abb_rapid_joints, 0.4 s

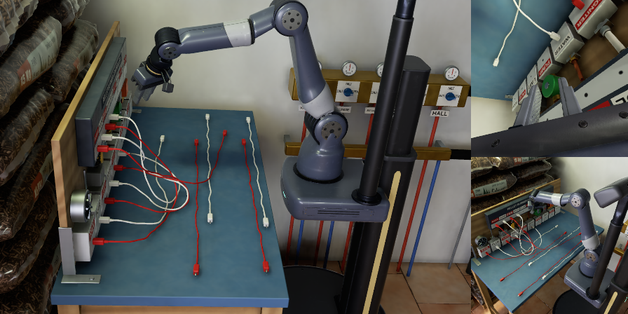R joints -8 30 69 -25 62 58, 626 -9 252, 38 -33 -87, 67 74 0, 28. Torso joints 484. Base. Camera 448 1558 900, -7 -88 -47, -100 4 6
MoveAbsJ [-7.7,30.4,68.7,-25.3,62.5,57.8], vmax, fine, tool0;
g_MoveTo 27.8;
Set_torso [484.3];
Set_base [0.0,0.0,0.0];

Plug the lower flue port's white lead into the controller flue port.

MoveAbsJ [-1.7,34.4,73.1,-30.2,60.3,73.4], vmax, fine, tool0;
Set_base [-0.1,-0.1,0.0];
